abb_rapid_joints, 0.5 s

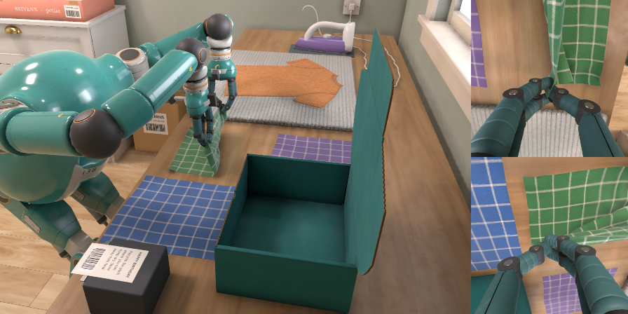R joints 135 43 -65 97 102 -97 -16, 481 38 856, 4 12 -99, -22 97 11, 0, tips 0 -4 145, 12 1 147, -12 3 146. L joints 118 93 -51 125 -68 97 -103, 439 235 854, 9 -10 -99, -98 -21 -6, 0, tips 0 3 144, 12 -2 147, -12 1 145. Torso joints 228. Base. Camera 953 -783 1382, -36 77 -53, 91 42 0
T_ROB_R: MoveAbsJ [135.3,42.5,-65.1,96.7,102.5,-96.6,-15.9], vmax, fine, tool0;
T_ROB_R: g_MoveTo 0.0;
T_ROB_R: Set_thumb [0.0,-4.4,144.8];
T_ROB_R: Set_index [11.5,1.1,146.8];
T_ROB_R: Set_middle [-11.5,2.5,145.9];
T_ROB_L: MoveAbsJ [118.1,92.5,-51.4,124.7,-68.1,96.6,-103.1], vmax, fine, tool0;
T_ROB_L: g_MoveTo 0.0;
T_ROB_L: Set_thumb [0.0,2.5,144.3];
T_ROB_L: Set_index [11.5,-2.0,147.4];
T_ROB_L: Set_middle [-11.5,1.0,144.9];
Set_torso [228.0];
Set_base [0.0,0.0,0.0];

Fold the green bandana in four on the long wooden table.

T_ROB_R: MoveAbsJ [139.3,41.6,-62.7,85.6,105.5,-99.2,-22.6], vmax, fine, tool0;
T_ROB_R: Set_thumb [0.0,24.5,125.7];
T_ROB_R: Set_index [11.5,-23.7,131.3];
T_ROB_R: Set_middle [-11.5,-19.0,133.2];
T_ROB_L: MoveAbsJ [123.0,91.5,-50.2,113.9,-64.5,99.9,-109.5], vmax, fine, tool0;
T_ROB_L: g_MoveTo 0.5;
T_ROB_L: Set_thumb [0.0,-25.3,125.1];
T_ROB_L: Set_index [11.5,23.6,131.8];
T_ROB_L: Set_middle [-11.5,21.7,132.1];
